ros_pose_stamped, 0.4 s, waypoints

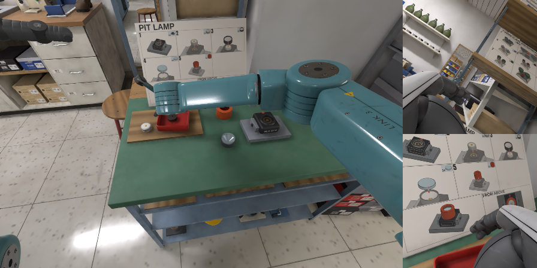R 699 -43 77, 49 37 -79, 60 -80 0, 96, tips 15 -12 123, 21 105 124, 4 105 125. L 514 103 402, 44 -90 -7, -86 -40 -31, 96, tips 15 12 123, 21 -106 124, 4 -106 125. Base. Camera 200 -21 455, 65 -18 -73, -27 -96 0
right_pose: {position: {x: 0.6994, y: -0.0433, z: 0.0772}, orientation: {x: -0.896, y: -0.300, z: -0.310, w: 0.103}}
right_gripper: {position: 0.0960}
right_thumb: {thumb_x: 0.0154, thumb_y: -0.0118, thumb_z: 0.1232}
right_index: {index_x: 0.0206, index_y: 0.1051, index_z: 0.1243}
right_middle: {middle_x: 0.0039, middle_y: 0.1046, middle_z: 0.1253}
left_pose: {position: {x: 0.5135, y: 0.1029, z: 0.4016}, orientation: {x: 0.549, y: -0.481, z: 0.629, w: 0.267}}
left_gripper: {position: 0.0960}
left_thumb: {thumb_x: 0.0151, thumb_y: 0.0119, thumb_z: 0.1231}
left_index: {index_x: 0.0212, index_y: -0.1056, index_z: 0.1243}
left_middle: {middle_x: 0.0041, middle_y: -0.1061, middle_z: 0.1253}
base: {forward: 0.0000, left: 0.0000, turn_left: 0.000}

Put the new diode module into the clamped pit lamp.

right_pose: {position: {x: 0.6961, y: -0.0321, z: 0.0771}, orientation: {x: -0.889, y: -0.348, z: -0.277, w: 0.107}}
right_gripper: {position: 0.0849}
right_thumb: {thumb_x: 0.0150, thumb_y: 0.0011, thumb_z: 0.1238}
right_index: {index_x: 0.0207, index_y: 0.0933, index_z: 0.1252}
right_middle: {middle_x: 0.0038, middle_y: 0.0968, middle_z: 0.1251}
base: {forward: 0.0000, left: 0.0001, turn_left: 0.000}
